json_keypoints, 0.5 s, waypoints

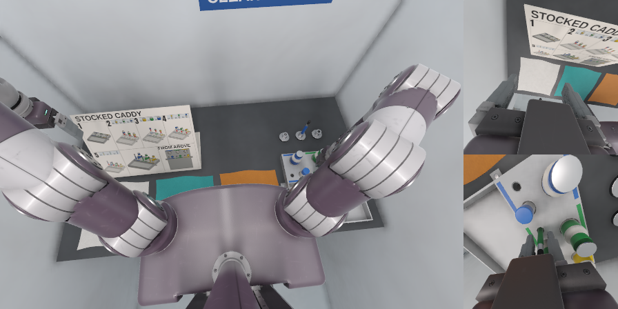R 241 -392 80, -1 0 -100, 96 -27 -1, 28. L 337 462 342, 0 0 -100, 0 -100 0, 94. Base. Head -6 66. Camera 1 -6 854, 40 -4 -91, -10 -100 0
{"right": {"points": [241.5, -392.0, 199.6, 217.6, -385.3, 79.8, 263.9, -398.1, 79.4]}, "left": {"points": [337.0, 462.5, 461.9, 336.7, 405.5, 341.9, 336.7, 519.5, 341.9]}, "base": [0.0, 0.0, 0.000], "head": [-0.099, 1.151]}

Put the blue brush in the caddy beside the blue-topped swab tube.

{"right": {"points": [250.6, -391.6, 294.2, 227.2, -384.3, 174.3, 273.5, -397.1, 174.1]}, "left": {"points": [336.2, 463.4, 461.8, 336.0, 406.2, 341.9, 336.1, 520.2, 341.7]}}
